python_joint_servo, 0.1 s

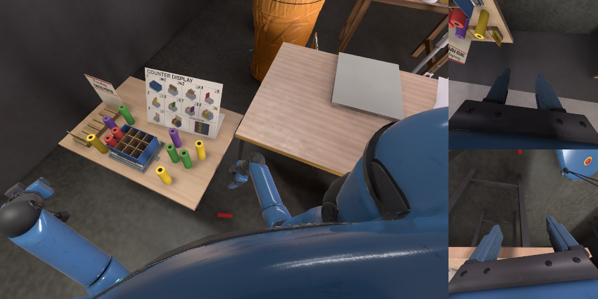R joints 10 -4 83 25 -73 -82, 431 -183 844, 18 38 -91, -91 41 -1, 80. L joints 32 -3 133 0 -78 0, 475 458 1190, 68 41 -60, -52 86 0, 47. Torso joints 845. Base. Camera 94 -23 1755, 48 -17 -86, -34 -94 0
right.servo_j([0.167, -0.070, 1.445, 0.435, -1.281, -1.424])
right.gripper.move(0.080)
left.servo_j([0.554, -0.047, 2.328, 0.008, -1.357, -0.008])
left.gripper.move(0.047)
torso.move(0.845)
base.move(0.000, 0.000, 0.000)

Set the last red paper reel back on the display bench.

right.servo_j([0.166, -0.068, 1.430, 0.444, -1.283, -1.443])
